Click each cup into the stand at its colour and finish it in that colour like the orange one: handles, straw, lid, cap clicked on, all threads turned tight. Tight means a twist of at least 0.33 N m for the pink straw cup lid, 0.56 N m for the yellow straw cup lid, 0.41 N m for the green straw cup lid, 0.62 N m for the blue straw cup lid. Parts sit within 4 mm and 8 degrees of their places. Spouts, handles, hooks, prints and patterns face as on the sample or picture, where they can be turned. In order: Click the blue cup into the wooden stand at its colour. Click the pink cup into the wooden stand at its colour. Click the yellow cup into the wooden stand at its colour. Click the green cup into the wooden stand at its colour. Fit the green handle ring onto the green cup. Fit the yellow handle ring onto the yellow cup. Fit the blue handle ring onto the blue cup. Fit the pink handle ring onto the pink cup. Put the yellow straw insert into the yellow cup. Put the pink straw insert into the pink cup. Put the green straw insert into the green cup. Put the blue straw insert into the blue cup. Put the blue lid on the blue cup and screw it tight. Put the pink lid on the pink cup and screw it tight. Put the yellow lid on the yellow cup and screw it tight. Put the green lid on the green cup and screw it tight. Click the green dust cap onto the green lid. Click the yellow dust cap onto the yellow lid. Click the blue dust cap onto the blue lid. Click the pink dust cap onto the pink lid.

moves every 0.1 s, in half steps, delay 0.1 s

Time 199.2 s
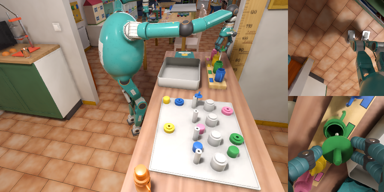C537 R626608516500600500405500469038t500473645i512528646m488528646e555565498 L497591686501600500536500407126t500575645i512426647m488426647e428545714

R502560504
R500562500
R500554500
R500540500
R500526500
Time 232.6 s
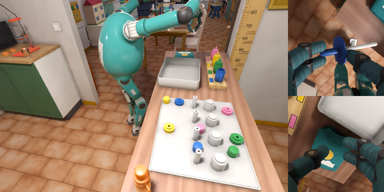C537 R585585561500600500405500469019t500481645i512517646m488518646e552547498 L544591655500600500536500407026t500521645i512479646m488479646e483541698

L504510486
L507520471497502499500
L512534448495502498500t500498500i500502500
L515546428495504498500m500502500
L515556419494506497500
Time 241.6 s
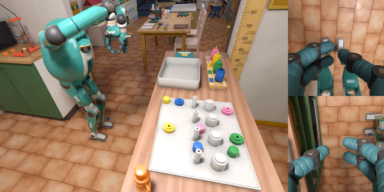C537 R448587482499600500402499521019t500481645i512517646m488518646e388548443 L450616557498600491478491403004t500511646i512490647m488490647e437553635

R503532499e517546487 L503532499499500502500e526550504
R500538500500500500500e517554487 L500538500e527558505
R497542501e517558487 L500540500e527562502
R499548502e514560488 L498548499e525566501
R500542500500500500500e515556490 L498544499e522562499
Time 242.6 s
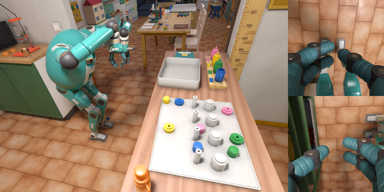C537 R449611482498600500402498521019t500481645i512517646m488518646e396578437 L450639557496600491478490403004t500511646i512490647m488490647e449586637

R498540499e509552496 L500538500e511554497
R498536499e507548497 L500536500e509550496
R500538500e507546497 L500538500501500498500e509550496
R500538500e507548497 L500540500e509552496
R500540500e507550497 L498542499e508552498
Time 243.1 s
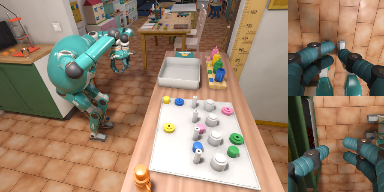C537 R448622482498600500402498521019t500481645i512517646m488518646e398591436 L450650557497600491478491403004t500511646i512490647m488490647e452600636

R500540500e507546497 L500538500e507548500
R500538500e504542498 L500536500e507546500
R500540500e505546496 L500540500e507550500
R500540500e505546496 L500542500e507548500
R502542501499500497500e505544496 L501542498e508550498
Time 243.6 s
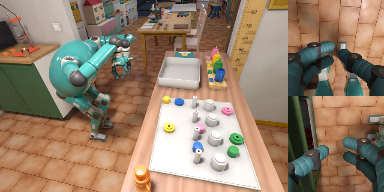C537 R448633482498600500402498521019t500481645i512517646m488518646e400607435 L450662557497600491478491403004t500511646i512490647m488490647e454617636

R500544500e503544495 L500544500e508552498
R500544500500500500500e505546496 L500544500e508554498
R500542500e505544496 L500542500e508552498
R500542500e505542496 L500542500e508550498
R500542500e505542496 L500542500e508550498
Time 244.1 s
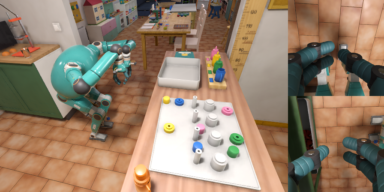C537 R448644482499600500402499521019t500481645i512517646m488518646e401616434 L450673557497600491478491403004t500511646i512490647m488490647e456628635

R500540500e505540496 L500540500e508548498
R500538500e505538496 L501540498e508548498
R500536500e505536496 L501536498e508544498
R500536500e505534496 L500534500e508544498
R500534500e505532496 L500534500e510542499
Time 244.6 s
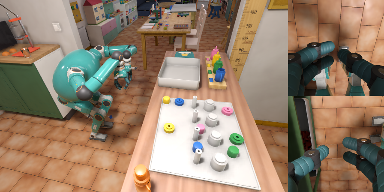C537 R448656482499600500402499521019t500481645i512517646m488518646e402629433 L451684557497600491478491403004t500511646i512490647m488490647e459643634

R502536501e505536496 L500536500e511546497
R500538500e505540496 L500536500e512550496
R500536500e505540496 L500536500e512552496
R500532500e507538497 L500532500e513550494
R500524500e508536498 L498526499499500497500e514544492
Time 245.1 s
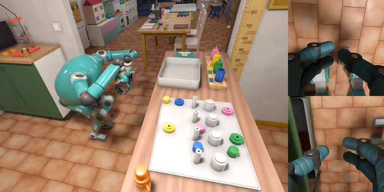C537 R448664482499600500402499521019t500481645i512517646m488518646e403637432 L451693557497600491478491403004t500511646i512490647m488490647e461654633

R497516501500500500500e505526499 L498518499e510532495
R497510501e501512498 L500508500e505520496
hold
R500502500500500500500
hold
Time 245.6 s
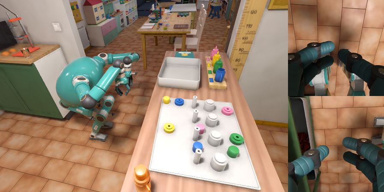C537 R448667482499600500402499521019t500481645i512517646m488518646e404642432 L450696557498600491478491403004t500511646i512490647m488490647e464661632

hold
hold
E578499
hold
hold
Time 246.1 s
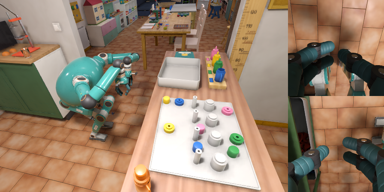C537 R448667482499600500402499521019t500481645i512517646m488518646e404642432 L450696557498600491478491403004t500511646i512490647m488490647e464661632

hold
hold
hold
hold
hold
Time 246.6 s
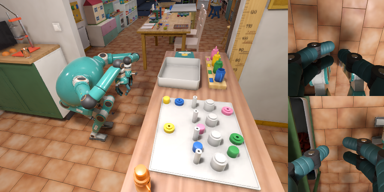C537 R448667482499600500402499521019t500481645i512517646m488518646e404642432 L450696557498600491478491403004t500511646i512490647m488490647e464661632

hold
hold
hold
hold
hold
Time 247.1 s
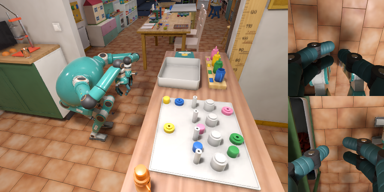C537 R448667482499600500402499521019t500481645i512517646m488518646e404642432 L450696557498600491478491403004t500511646i512490647m488490647e464661632

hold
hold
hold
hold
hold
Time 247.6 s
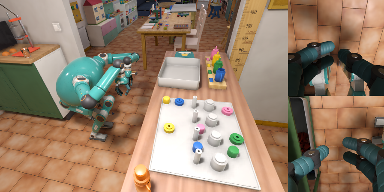C537 R448667482499600500402499521019t500481645i512517646m488518646e404642432 L450696557498600491478491403004t500511646i512490647m488490647e464661632

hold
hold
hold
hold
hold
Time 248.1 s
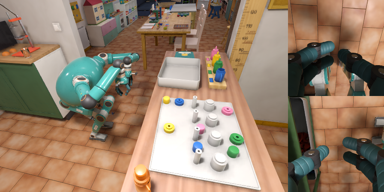C537 R448667482499600500402499521019t500481645i512517646m488518646e404642432 L450696557498600491478491403004t500511646i512490647m488490647e464661632

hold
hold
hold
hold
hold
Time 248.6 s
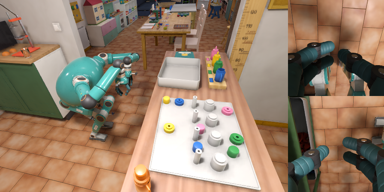C537 R448667482499600500402499521019t500481645i512517646m488518646e404642432 L450696557498600491478491403004t500511646i512490647m488490647e464661632

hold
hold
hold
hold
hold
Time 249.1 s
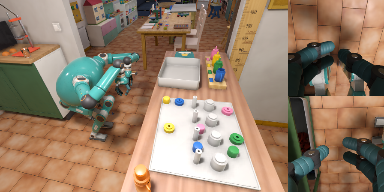C537 R448667482499600500402499521019t500481645i512517646m488518646e404643432 L450696557498600491478491403004t500511646i512490647m488490647e464661632

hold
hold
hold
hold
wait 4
L498512513t500507500i500493500m500493500e497494520
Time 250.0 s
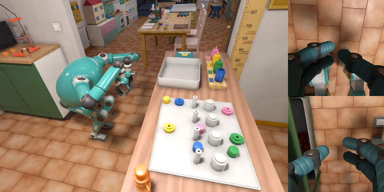C537 R448667482499600500402499521019t500481645i512517646m488518646e404643432 L450696557498600491478491403004t500511646i512490647m488490647e464662632

L498528530501496501500t500509500i500491500m500491500e492492541
L497548552501492504500m500492500e482508563
L495566571503488506500e473526580
L493578583501484507500e462532591
L492584587501482507500
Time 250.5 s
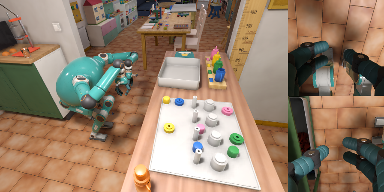C537 R448668482499600500402499521019t500481645i512517646m488518646e404642432 L449711572495600492487492401022t500520646i512481647m488481647e458665650

L493586589503482509500
L493586589503480509500
L494586590503478509500
L494586590504478510500
L493586589504478510500
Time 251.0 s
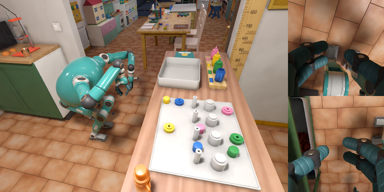C537 R448667482499600500402499521019t500481645i512517646m488518646e404642432 L448732594489599493505493400022t500520646i512481647m488481647e444669670

L490586589503476509500
L482588586501476510500
L472590578501476510500
L455592567500476508500
L440590556500476508500
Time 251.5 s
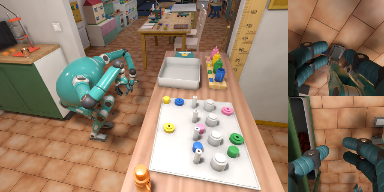C537 R448667482499600500402499521019t500481645i512517646m488518646e404642432 L442757617481598491527496404022t500520646i512481647m488481647e429668684

L427588542500478508500
L416584527500478508500
L405578513498478510500
L401574505498480510500
L400572501498482507500
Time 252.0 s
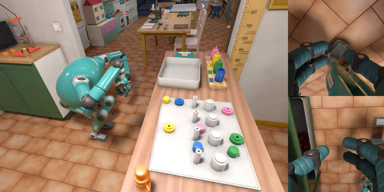C537 R448667482499600500402499521019t500481645i512517646m488518646e404643432 L420780625475596485547499412022t500520646i512481647m488481647e419675689

L400570498497484506500e466550502
L407564500498486504500
L416560502498488504500
L429550501
L445538500
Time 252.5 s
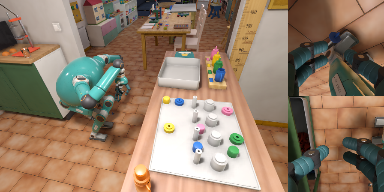C537 R448667482499600500402499521019t500481645i512517646m488518646e404642432 L393799625472594479559500419022t500520646i512481647m488481647e407691689

L462526500
L476518501
L489508500
hold
hold
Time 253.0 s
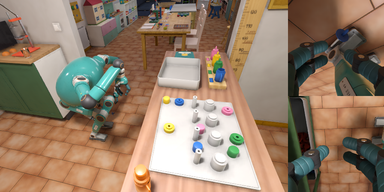C537 R448667482499600500402499521019t500481645i512517646m488518646e404642432 L387804625472594480559500419022t500520646i512481647m488481647e403695689

L492512497500488500500t500498499i500502499m500502499
L483524491497472500500t500495498i500505498m500505498
L475532488494456497500t500498500i500502500m500502500
L472538485493444496500t500497499i500503499m500503499
L469540482493438496500t500497500i500502500m500502500e381530499
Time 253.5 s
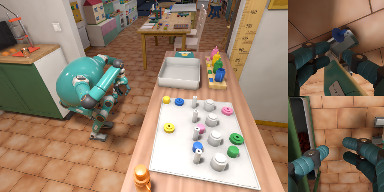C537 R448667482499600500402499521019t500481645i512517646m488518646e404642432 L383810622482593469581496441016t500517645i512484646m488484646e391700690

L472538482495436494500t500500501i500500501m500500501e346530488
L472536485496436493500t500498500i500502500m500502500e323528469
L474536486497436491500t500502501i500499501m500499501e318524446
L472538485497440491500i500499500m500499500e328522423
L474536484497446491500e357518409
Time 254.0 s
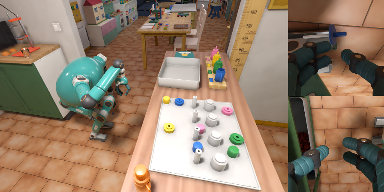C537 R448667482499600500402499521019t500481645i512517646m488518646e404643432 L377820618506592461599490491014t500516645i512485646m488485646e356706683

L481528488500462494500e405512425
L486518491502478496500t500501500e446508449
L493510496e475504474
hold
hold
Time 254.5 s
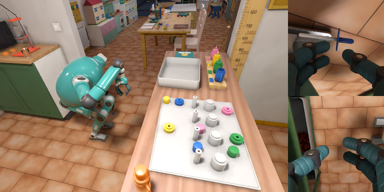C537 R448667482499600500402499521019t500481645i512517646m488518646e404642432 L373825617519591464598486516017t500518645i512484646m488484646e333709667

L501500499500500500500
hold
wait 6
L503508500
L504518499
L504524496499500499500e503518483
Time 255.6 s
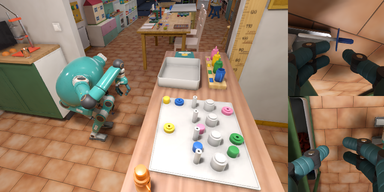C537 R448667482499600500402499521019t500481645i512517646m488518646e404642432 L373826617519591464598486516017t500518645i512484646m488484646e334710667

L504524493500500497500
L504522493
L504518493
L503512494e499510487
L501508499e493506487
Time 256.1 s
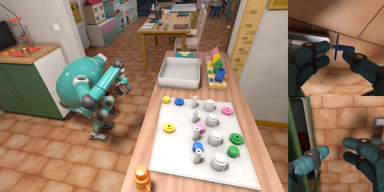C537 R448667482499600500402499521019t500481645i512517646m488518646e404642432 L375832615520591464598485516017t500518645i512484646m488484646e335715662

L500504500500498500500e496502493
hold
L500500500
hold
hold
hold
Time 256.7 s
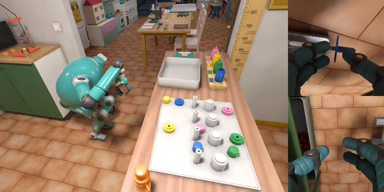C537 R448667482499600500402499521019t500481645i512517646m488518646e404642432 L375833615520591464597485517017t500518645i512484646m488484646e334715661

hold
L499500501
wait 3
L503504497t500495500i500505500m500505500
L504508496
L504506496t500495500
Lt500495500i500505500m500505500
Lt500495500i500505500m500505500
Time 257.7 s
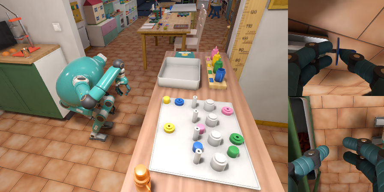C537 R448667482499600500402499521019t500481645i512517646m488518646e404642432 L375834614520591464597485517008t500513645i512488646m488488646e335716660

L500500500t500495500i500505500m500505500
Lt500495500i500505500m500505500
Lt500499500i500501500m500501500
Lt500496497i500503498m500503498
Lt500493496i500505497m500505497
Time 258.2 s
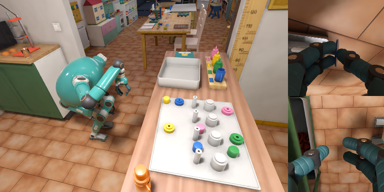C537 R448667482499600500402499521019t500481645i512517646m488518646e404642432 L375834614520591464597485517000t500509646i512492647m488492647e335716660

Lt500494497i500504498m500504498
Lt500499500i500501500m500501500
Lt500502501i500499501m500498501
Lt500503501i500497501m500497501
Lt500504500i500496500m500496500
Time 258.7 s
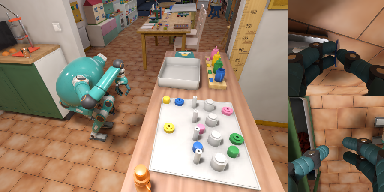C537 R448667482499600500402499521019t500481645i512517646m488518646e404642432 L375834614520591464597485517000t500509646i512492647m488492647e335716660

Lt500505500i500495500m500495500
Lt500505500i500495500m500495500
hold
Lm500498500
hold
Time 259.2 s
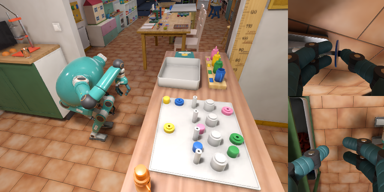C537 R448667482499600500402499521019t500481645i512517646m488518646e404642432 L375834614520591464597485517012t500515646i512486647m488486647e335716660

hold
L504498496
L507496493
L506498495
hold
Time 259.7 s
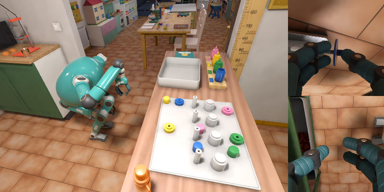C537 R448667482499600500402499521019t500481645i512517646m488518646e404642432 L376834613520591464597485517013t500516646i512485647m488485647e335716660

hold
hold
L500500494t500494500i500506500m500506500e492500488
L500500489e486502483
Lt500494500i500507500e492502488
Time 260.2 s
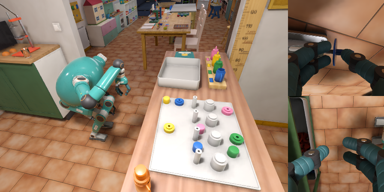C537 R448667482499600500402499521019t500481645i512517646m488518646e404642432 L376834613521591464597485517012t500515646i512486647m488486647e334716659

Lt500494499i500507499m500506499
Lt500498499i500503499m500502499
Lt500495498i500504498m500504498
Lt500492496i500506497m500506497
hold
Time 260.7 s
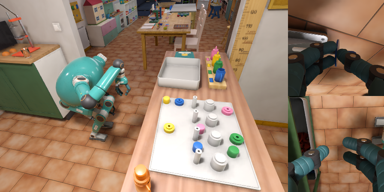C537 R448667482499600500402499521019t500481645i512517646m488518646e404642432 L376834612520591464597485517000t500509646i512493647m488492646e333717657

Lt500494497i500504498m500504498
Lt500499500i500501500m500501500
Lt500502500i500499500m500499500
Lt500503500i500498500m500497500
Lt500504500i500496500m500496500
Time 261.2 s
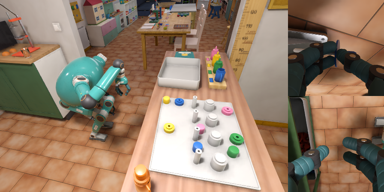C537 R448667482499600500402499521019t500481645i512517646m488518646e404642432 L376834612520591464597485517000t500509645i512492647m488492646e333717657

Lt500505500i500495500m500495500
Li500494500
Lt500503500i500496500m500497500
hold
hold
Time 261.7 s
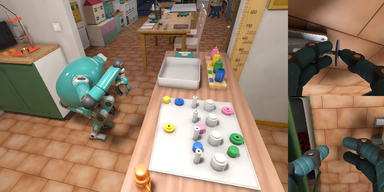C537 R448667482499600500402499521019t500481645i512517646m488518646e404642432 L376834612520591464597485517011t500515645i512487647m488487646e333717657

hold
hold
hold
hold
hold
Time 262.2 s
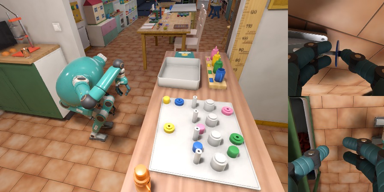C537 R448667482499600500402499521019t500481645i512517646m488518646e404642432 L376834612520591464597485517012t500515645i512486647m488486646e333717657

hold
hold
hold
hold
L503496489
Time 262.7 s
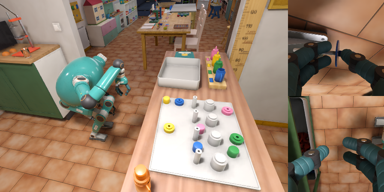C537 R448667482499600500402499521019t500481645i512517646m488518646e404642432 L376834612520591464597485517012t500515645i512486647m488486646e333717657

L506494480
L506498486
L503504494
L501506499
hold
